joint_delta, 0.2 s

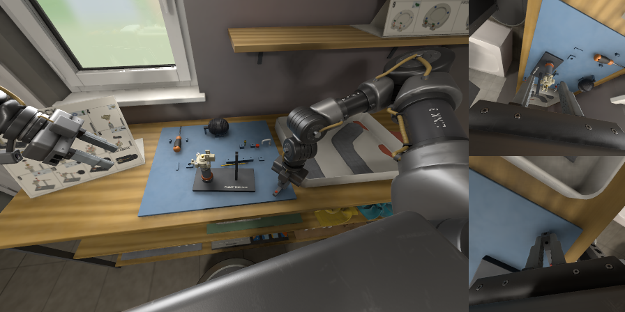R joints 103 43 -125 134 -65 -10 54, 376 -293 853, 0 0 -100, -85 -52 0, 13. L joints 107 55 -82 118 -69 31 76, 461 213 1096, 1 -56 -83, 100 0 1, 46. Torso joints 705. Base. Head -16 50. Camera 125 -22 1397, 62 -18 -76, -28 -96 0

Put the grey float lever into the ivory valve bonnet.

R547486509530491542563495 L498502499500501499498500 T501 B500500500
